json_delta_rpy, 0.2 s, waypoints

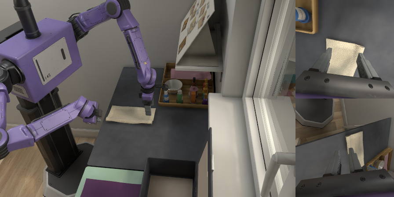R 341 -22 896, -20 53 -82, -29 77 57, 23. L 495 197 826, 0 0 -100, 34 -94 0, 66. Base. Camera 1075 -710 1829, -41 63 -66, 87 49 -7

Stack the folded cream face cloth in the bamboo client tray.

{"right": {"position": {"x": 0.4, "y": 0.0, "z": -0.2}}, "left": {"position": {"x": 1.1, "y": 0.7, "z": -26.4}, "rotation": {"roll": 0.0, "pitch": -0.1, "yaw": 0.4}, "grip": 0.75}}
